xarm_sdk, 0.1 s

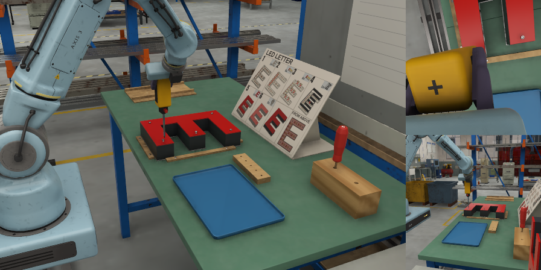R 482 290 246, 0 59 -81, 100 1 0, 41. Base. Camera 127 -834 622, 35 84 -42, 92 -38 1
arm.set_servo_cartesian([482.5, 289.8, 245.7, 179.9, -36.3, 90.5])
arm.set_gripper_position(487)
base.move(0.0, 0.0, 0.0)

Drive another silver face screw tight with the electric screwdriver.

arm.set_servo_cartesian([482.2, 289.4, 246.8, 180.1, -36.3, 90.2])
arm.set_gripper_position(376)
